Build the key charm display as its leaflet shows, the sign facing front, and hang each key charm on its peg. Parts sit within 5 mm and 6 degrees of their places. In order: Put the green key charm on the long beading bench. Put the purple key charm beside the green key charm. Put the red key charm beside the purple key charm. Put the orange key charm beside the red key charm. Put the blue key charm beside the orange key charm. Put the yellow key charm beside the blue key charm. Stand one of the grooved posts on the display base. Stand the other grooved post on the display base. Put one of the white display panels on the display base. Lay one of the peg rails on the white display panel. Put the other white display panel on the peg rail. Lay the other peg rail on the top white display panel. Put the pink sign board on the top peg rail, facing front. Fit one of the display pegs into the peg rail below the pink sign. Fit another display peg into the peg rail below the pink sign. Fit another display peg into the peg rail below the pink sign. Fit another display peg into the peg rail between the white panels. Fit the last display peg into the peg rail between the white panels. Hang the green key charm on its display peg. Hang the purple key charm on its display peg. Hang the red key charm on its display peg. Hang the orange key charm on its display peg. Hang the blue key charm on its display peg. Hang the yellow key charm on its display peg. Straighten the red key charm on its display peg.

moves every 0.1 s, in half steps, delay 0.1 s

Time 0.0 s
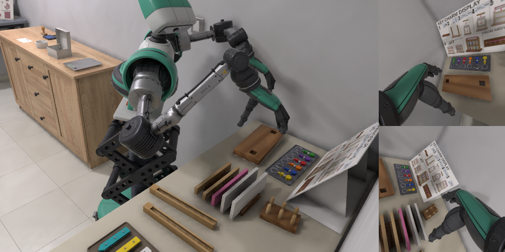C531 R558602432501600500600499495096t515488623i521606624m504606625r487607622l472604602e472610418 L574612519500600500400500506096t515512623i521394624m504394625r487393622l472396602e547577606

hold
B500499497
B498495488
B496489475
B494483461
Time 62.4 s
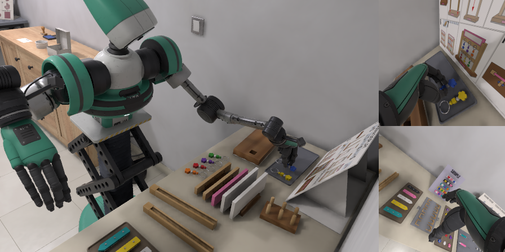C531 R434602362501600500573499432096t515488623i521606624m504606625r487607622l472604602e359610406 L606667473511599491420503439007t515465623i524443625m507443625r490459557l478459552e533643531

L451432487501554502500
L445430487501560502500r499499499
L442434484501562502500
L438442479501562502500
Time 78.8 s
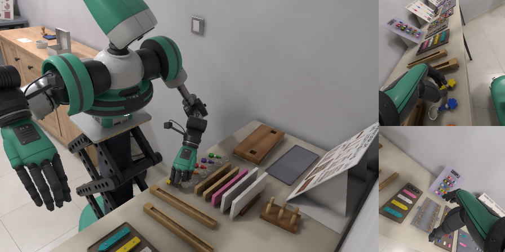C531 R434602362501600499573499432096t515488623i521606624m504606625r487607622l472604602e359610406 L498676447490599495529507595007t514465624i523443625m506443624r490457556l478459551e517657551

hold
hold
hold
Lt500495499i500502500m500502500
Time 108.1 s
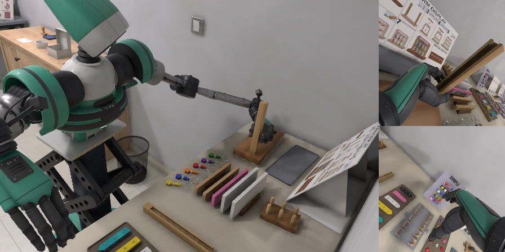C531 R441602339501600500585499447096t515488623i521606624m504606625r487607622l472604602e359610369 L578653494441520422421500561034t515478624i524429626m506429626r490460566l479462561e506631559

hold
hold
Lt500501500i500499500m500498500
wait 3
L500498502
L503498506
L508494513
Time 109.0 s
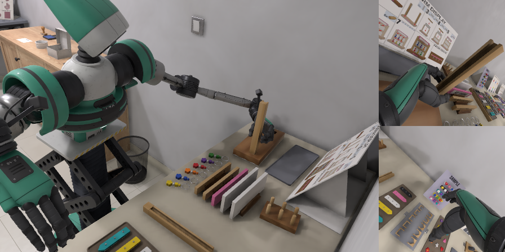C531 R441602339501600500585499447096t515488623i521606624m504606625r487607622l472604602e359610369 L578652494440520422421500561036t514479624i524428626m506427626r490460566l479461560e506631559

L513490520
L516476528500502498500
L513458535500504498500
L507430537499506496500
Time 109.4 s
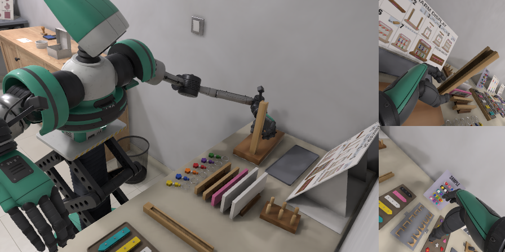C531 R441602339501600500584499447096t515488623i521606624m504606625r487607622l472604602e359610369 L581648499440520423421501562036t514479624i524428626m506427626r490460566l479461560e509628558

L497406539501508494500
L489384538501510492500e499454538
L483370537501510490500e498450541
L478370529500512488500e499452533
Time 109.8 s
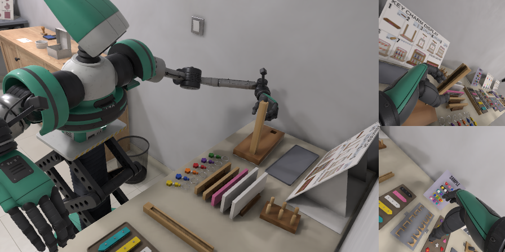C531 R441602339501600500585499447096t515488623i521606624m504606625r487607622l472604602e359610369 L579626507436524427425504566036t514479624i524428626m506427626r490460566l479461560e509620564

L471376520500516486500e501458522
L460396500502520484500
L446416475501526480500
L430442447502532471500
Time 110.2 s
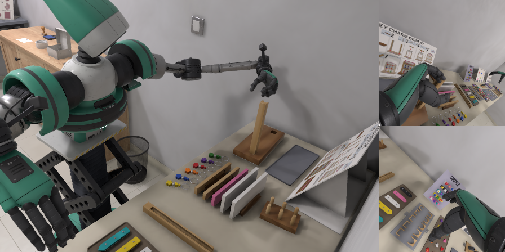C531 R441602339501600500585499447096t515488623i521606624m504606625r487607622l472604602e359610369 L571605508431534436436512576036t514479624i524428626m506427626r490460566l479461560e509613568

L415464425501538465500
L404478408503542463500
L399486399503544463500e509508481
L396488395503544461500e518506469
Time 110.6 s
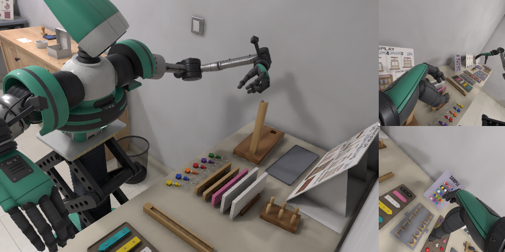C531 R441602339501600499584499447096t515488623i521606624m504606625r487607622l472604602e359610369 L552600492427553457464523590036t514479624i524428626m506427626r490460566l479461560e510614566

L396488395503544461500e524508456
L394488396503544461500e530510441
L394490396503544461500e533506431
L392490396503544461500
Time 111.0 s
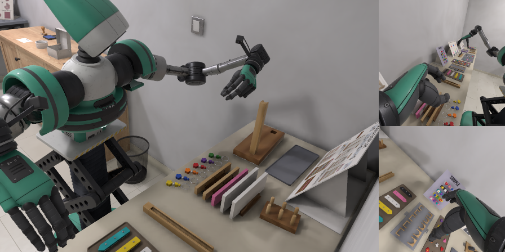C531 R441602339501600500585499447096t515488623i521606624m504606625r487607622l472604602e359610369 L531599472435573481500525597036t514479624i524428626m506427626r490460566l479461560e516615555

L393488396503544461500
L393488396502542459500
L393490398503542461500
L401502401503538463500
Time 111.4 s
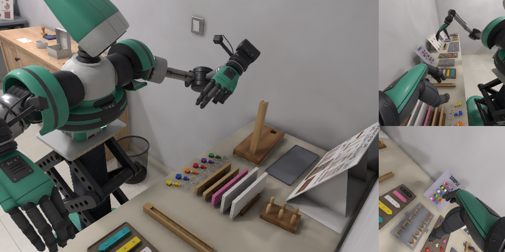C531 R441602339501600499585499447096t515488623i521606624m504606625r487607622l472604602e359610369 L510597452455589501536518592036t514479624i524428626m506427626r490460566l479461560e522613534

L416518403502534469500e508476396
L437544408501528476500
L458568413499520482500
L476590416500512488500
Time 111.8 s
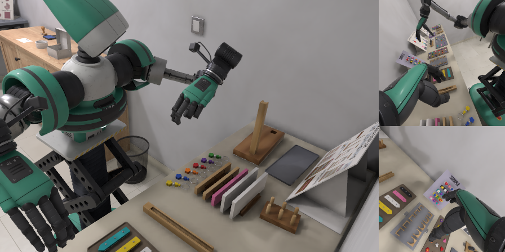C531 R440602339501600500585499447096t515488623i521606624m504606625r487607622l472604602e359610369 L497605434474596510557507582036t514479624i524428626m506427626r490460566l479461560e522610515

L493606418499506492500
L501616421499504496500
L505622423499504496500
L505622423499504496500
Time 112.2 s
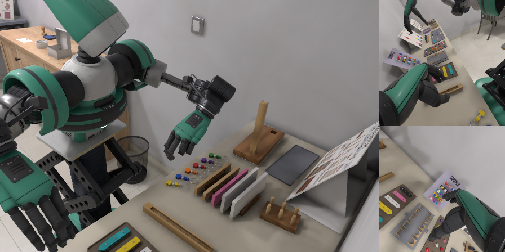C531 R441602339501600499584499447096t515488623i521606624m504606625r487607622l472604602e359610369 L496627417478597512561504579036t514479624i524428626m506427626r490460566l479461560e518617505

L503622423499504496500e471526452
L502618429499502496500
L504612441497502496500
L504600455497502496500
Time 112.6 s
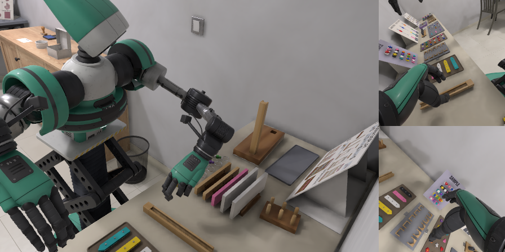C531 R441602339501600500584499447096t515488623i521606624m504606625r487607622l472604602e359610369 L496650403481597513563502577036t514479624i524428626m506427626r490460566l479461560e512622494

L504582471
L504560483
L503538495
L502518500
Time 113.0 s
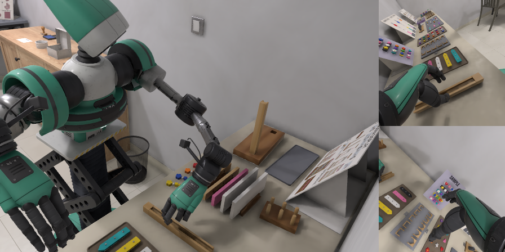C531 R441602339501600500585499447096t515488623i521606624m504606625r487607622l472604602e359610369 L497663398482598512564502577036t514479624i524428626m506427626r490460566l479461560e508626491

hold
L500502500
hold
hold
L498506502500500498500
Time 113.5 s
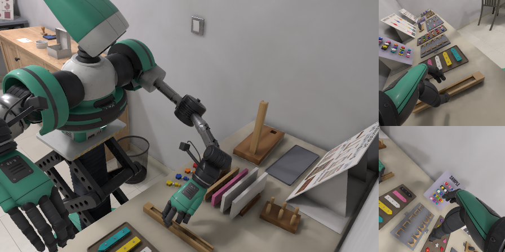C531 R441602339501600500585499447096t515488623i521606624m504606625r487607622l472604602e359610369 L497664398482598512563502577036t514479624i524428626m506427626r490460566l479461560e508626491

L498514502497498496500
L498528502
L498540502
L498546502500500498500
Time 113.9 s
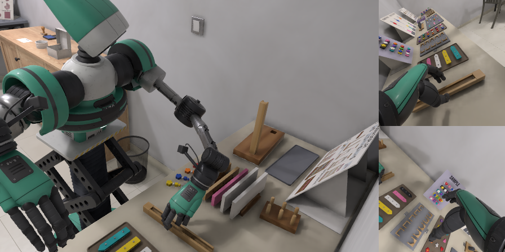C531 R441602339501600500585499447096t515488623i521606624m504606625r487607622l472604602e359610369 L497669398483598511563502578036t514479624i524428626m506427626r490460566l479461560e507628492

L498542502
L500530500
L500518500
L500508500
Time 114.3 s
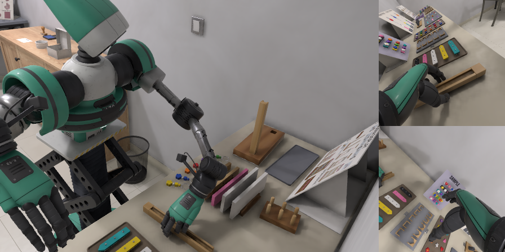C531 R441602339501600500585499447096t515488623i521606624m504606625r487607622l472604602e359610369 L497676398484598511563502578036t514479624i524428626m506427626r490460566l479461560e506631492

hold
hold
Lt501495500i500507500m500506500
Lm500511500
Lt500495500i500507499m500506500
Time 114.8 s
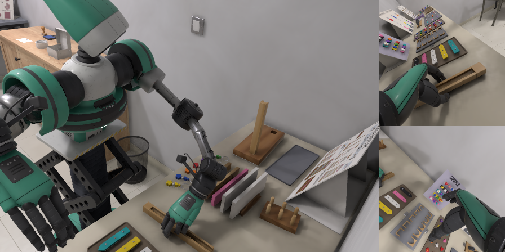C531 R441602339501600500584499447096t515488623i521606624m504606625r487607622l472604602e359610369 L497676398484598510563502578028t515475624i524433626m506432626r490460566l479461560e506631492

Lt500496500i500505499m500506500
Lt500495499i500504499m500503499l500500499
Lt502482494i499510497m500510496r500500498l500500497
Lt503469488i498516494m499515493r500500497l501500497
Lt503469488i497517494m499515493r500500497
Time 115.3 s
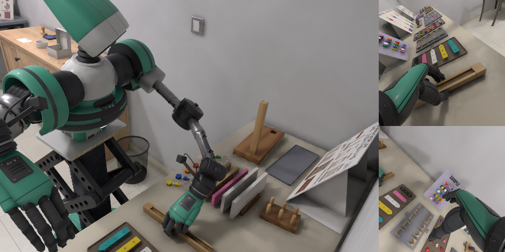C531 R441602339501600500585499447096t515488623i521606624m504606625r487607622l472604602e359610369 L497676399484598510563502578020t515472624i524437625m507436625r490460564l478461558e506631492

Lt502477492i498513496m499511495r500500497l501499497
Lr500500497
L500494500t502479493i498512496m499510496
L500488500t502480493i498511496r500500497l500500498
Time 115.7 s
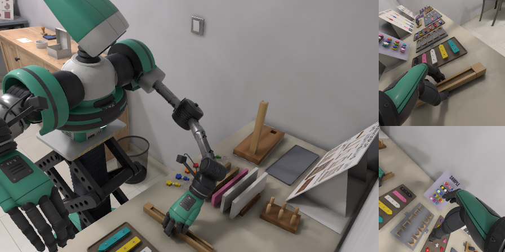C531 R441602339501600500585499447096t515488623i521606624m504606625r487607622l472604602e359610369 L497676399484598510563502578020t515472624i524437625m506436625r490460561l479460555e506631492

L500478500t502481494i498510497m500509496l500500498
L500468500498500502500t502482495m500509497r500499497e510486503
L500466500l500499498
L502472500t502479493i498511496m499510496r500499498
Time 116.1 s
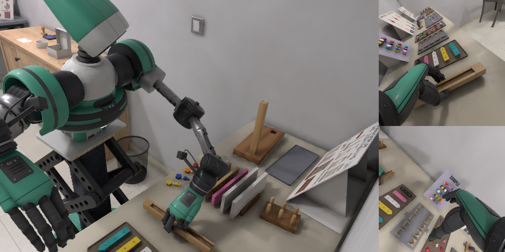C531 R441602339501600500585499447096t515488623i521606624m504606625r487607622l472604602e359610369 L497671399483598510563503578021t515472624i524437625m506436625r490459558l478460553e508629493

L500482500t503477492i498512496m499511495r500499498
Lt503475491i498513496m499512495r500499499l500499499
Lt503473490i498514495r500499499
Lm500513494r500498499
